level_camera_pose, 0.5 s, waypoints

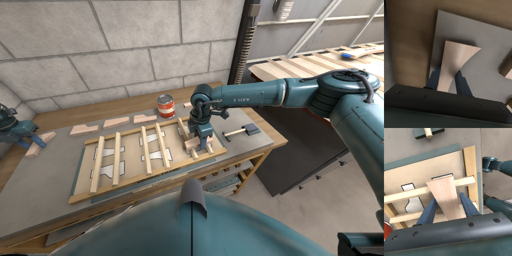R 31 420 335, 0 100 1, 34 1 -94, 56. L -671 451 327, 0 100 -1, 94 1 34, 34. Base. Head 0 46. Camera 482, 0 72 69, 100 0 0
R508605334500600501534501406056 L332613332500600499594501534034 B500500500 E500500

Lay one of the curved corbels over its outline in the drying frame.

R520593338500600501524501403053 L332611332499600499594501534000 E501500
